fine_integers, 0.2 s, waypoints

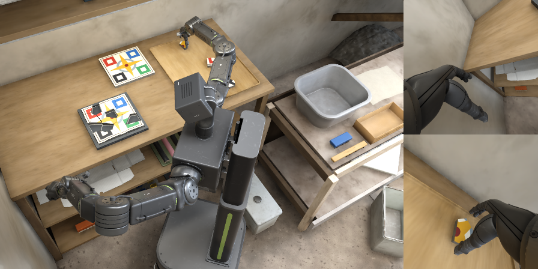R 347 -799 43, 0 0 -100, 56 -83 0, 76, tips 13 -5 105, 20 84 106, 5 84 105, -8 33 56, -18 33 49. L 519 268 111, 0 -1 -100, -98 18 0, 79, tips 13 7 104, 20 -85 106, 5 -85 105, -8 -34 55, -18 -33 50. Base. Camera -92 844 1492, 10 -59 -80, -97 -25 6
34672,-79866,4273,30021,9228,58,7586,1288,-475,10462,1983,8366,10557,496,8376,10516,-826,3345,5552,-1831,3301,4950,51860,26823,11063,20113,-24070,79,7908,1302,688,10437,1971,-8470,10562,549,-8491,10538,-822,-3392,5549,-1756,-3331,5000,0,0,0

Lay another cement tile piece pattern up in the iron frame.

34720,-79747,3937,30016,9238,52,6733,1288,25,10462,1983,7966,10557,496,7876,10516,-829,3389,5515,-1804,3306,4887,51860,26845,11053,20111,-24068,68,7894,1287,738,10428,1959,-8379,10562,546,-8471,10545,-823,-3390,5585,-1824,-3339,4929,3,8,-1
